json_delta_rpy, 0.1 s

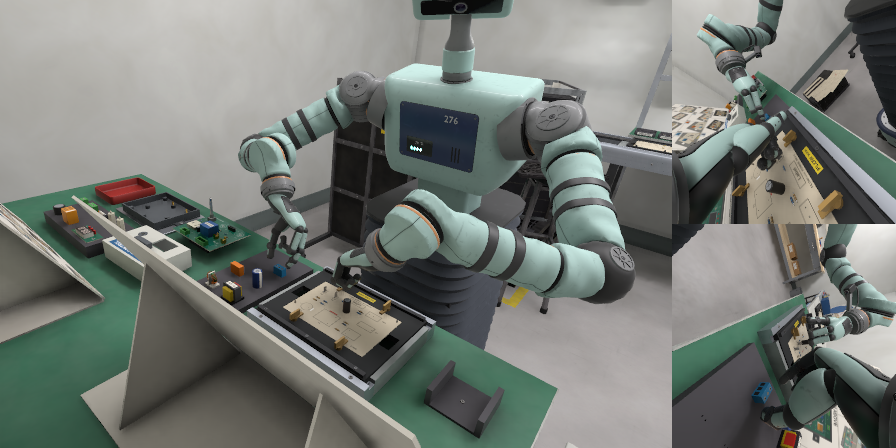R 512 -83 47, 45 0 -89, 0 100 0, 22, tips 13 15 105, 13 63 105, 5 37 62. L 506 90 42, 1 -1 -100, -2 100 -1, 0, tips 54 -81 67, 19 -43 63, 4 -43 66. Camera 972 413 448, -70 -56 -43, -65 76 7

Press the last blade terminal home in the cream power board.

{"right": {"grip": 0.28}, "left": {"position": {"x": -0.3, "y": -1.2, "z": -0.3}, "rotation": {"roll": 0.0, "pitch": 0.0, "yaw": -0.4}}}
